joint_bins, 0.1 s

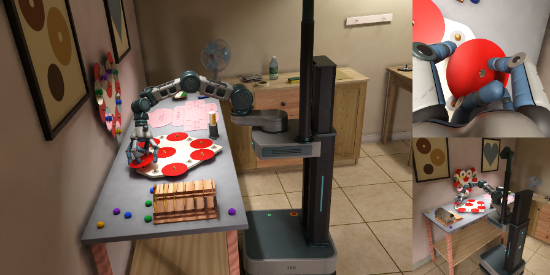R joints 10 -19 59 56 -53 47 72, 694 250 52, -2 55 -83, 95 -25 -18, 113, tips 0 -68 157, 28 0 157, 0 64 158, 24 0 98. Torso joints 577. Base. Camera 240 1659 793, 9 -91 -41, -99 -6 -9

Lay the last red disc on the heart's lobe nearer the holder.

127 129 130 127 130 129 127 155 128 128 128 128 128 128 128 128 128 128 128 128 128 128 128 128
